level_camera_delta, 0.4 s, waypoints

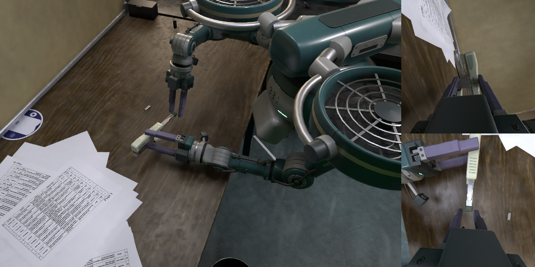R -83 754 767, -14 97 -20, -83 0 56, 27. L -159 758 646, -96 -4 29, 7 -99 10, 46. Camera 834, 0 75 66, 100 0 0

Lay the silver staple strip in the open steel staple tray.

R488495536505500497500 L500500500500500500491
